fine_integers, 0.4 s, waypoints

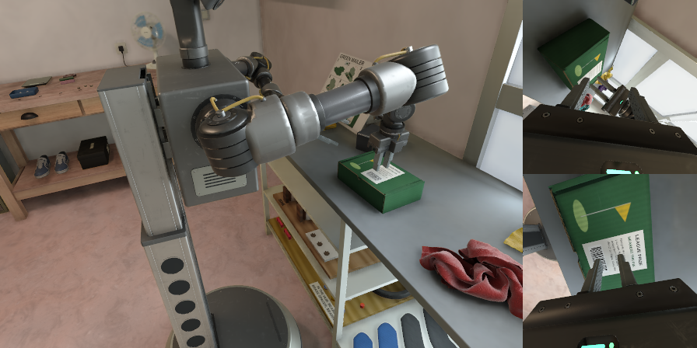R 567 -33 102, -2 13 -99, 99 13 0, 28. L 497 117 166, 75 -55 -37, 48 7 87, 70. Base. Camera -10 -798 654, 20 83 -53, 96 -28 -7
56684,-3268,10240,-20004,-22808,-1315,2792,49748,11712,16606,15765,11815,3922,7038,0,0,0

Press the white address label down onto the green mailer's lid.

55482,-3341,7550,-19969,-22781,-1287,2792,49950,13728,17649,15969,12241,3529,7038,-3,0,6
